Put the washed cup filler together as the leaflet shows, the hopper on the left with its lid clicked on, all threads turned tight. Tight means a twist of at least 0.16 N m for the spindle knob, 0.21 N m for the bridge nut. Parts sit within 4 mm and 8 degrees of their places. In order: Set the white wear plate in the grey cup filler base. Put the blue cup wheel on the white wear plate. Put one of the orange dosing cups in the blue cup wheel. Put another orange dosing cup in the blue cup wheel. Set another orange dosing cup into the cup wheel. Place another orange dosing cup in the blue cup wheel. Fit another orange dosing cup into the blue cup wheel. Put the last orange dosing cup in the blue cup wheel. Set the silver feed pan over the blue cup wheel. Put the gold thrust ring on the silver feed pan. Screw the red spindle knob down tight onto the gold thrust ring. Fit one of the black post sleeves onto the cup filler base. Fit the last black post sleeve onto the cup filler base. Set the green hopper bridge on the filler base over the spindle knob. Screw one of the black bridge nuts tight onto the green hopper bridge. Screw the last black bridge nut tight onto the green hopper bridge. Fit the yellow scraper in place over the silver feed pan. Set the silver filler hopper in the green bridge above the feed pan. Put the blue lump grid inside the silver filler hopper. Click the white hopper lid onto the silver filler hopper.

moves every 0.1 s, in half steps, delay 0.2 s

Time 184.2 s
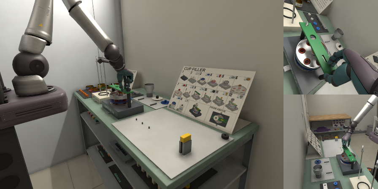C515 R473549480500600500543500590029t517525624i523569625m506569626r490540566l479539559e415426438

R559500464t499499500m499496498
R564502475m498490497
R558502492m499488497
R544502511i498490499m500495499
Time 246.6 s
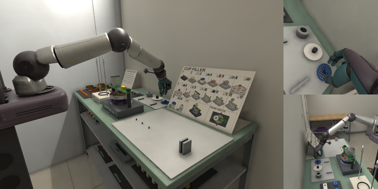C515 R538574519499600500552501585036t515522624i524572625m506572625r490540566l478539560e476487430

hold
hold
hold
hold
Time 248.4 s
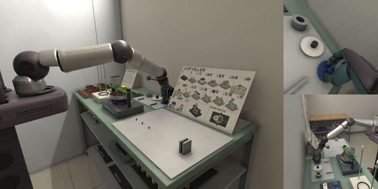C515 R541584520500600500553500585023t515527624i524566625m506564625r490540566l478539560e477497432

Rt500503500i500496500m500495500
Rt500504500i500495500m500495500
Ri500495500m500495500
Rt499499500i500495500m500499499
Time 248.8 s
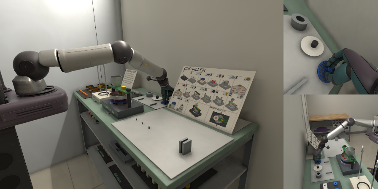C515 R541585520500600500553500585015t515530624i524561625m506558626r490540566l478539560e477498432

Ri500495500m500500499
Ri500495500
R496488498t500501500
R494470497t501507499i499499499m500497499r500500499l500500499
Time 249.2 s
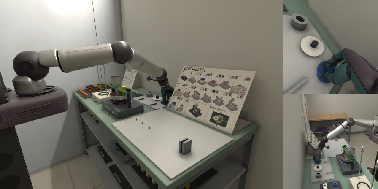C515 R541585520500600500553500585012t515529624i524556626m506556625r490540566l478539560e477498432

R483444497t501510498i499499499m500496499r500500497l501500497
R463420496t501508498m500497499
R439402497t501507498i499497498m500496498r500500497l501501497
R418392492500498500500t501508498i499495498r500500497l501500497
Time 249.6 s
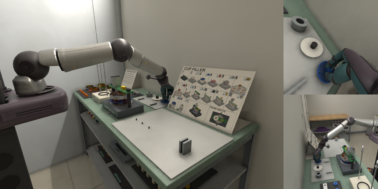C515 R541582520500600500553500585010t515530624i524554626m506556625r490540566l478539560e477494432

R404392492m500495498r500500497
R396394488t500510497r500500497l500500498
R389398490t500511497i499495498m499494497r500500497l500500498e441378478
R387400488t501512497l500500498e436384478
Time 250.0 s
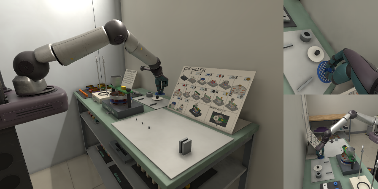C515 R532567519500600500552500585009t516532624i524554625m506556625r490540562l479539556e473475427

R384404488r500501497l500501498
R382406488499498501500
R379410488l500501499
R377414489
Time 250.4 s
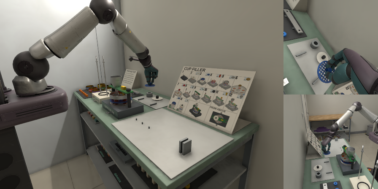C515 R512549517500600500552499585008t515532624i524554625m506556625r490540558l479540553e462455424

R374418489t500511496r499501499l500501499
R372422489
R367428488
R365436488499498501500t500511497r500502499
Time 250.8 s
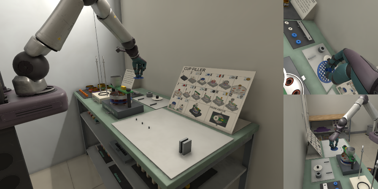C515 R495536516500600500552500586008t516532624i524554625m505556625r490541557l479541552e448439421

R367456488
R373484488e417460493
R398512489e440476504
R435534492t500509498
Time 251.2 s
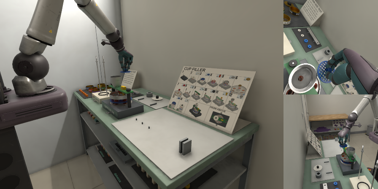C515 R471524514500600500551500586008t515532624i524554625m505556625r490543556l478541551e431428418

R468536495t500508498i499496499m500495498
Rt500507498i499497499m501496498
Rt500508498
Rm500496498
